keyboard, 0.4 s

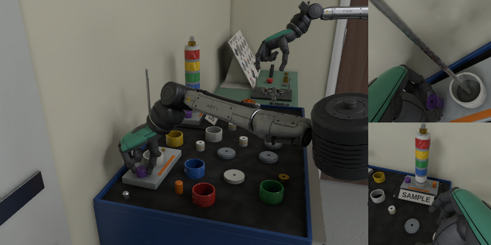R 278 286 1069, -19 87 -46, -91 1 40, 40, tips 15 9 124, 15 84 125, 6 44 74, -10 40 66, -21 39 60. L -115 421 666, -1 100 0, 98 1 -18, 12, tips 19 -28 125, 19 -64 126, 6 -45 63, -10 -43 56, -22 -42 51. Base. Camera 461, -1 41 91, 100 3 0

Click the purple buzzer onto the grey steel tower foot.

L> f6 x12
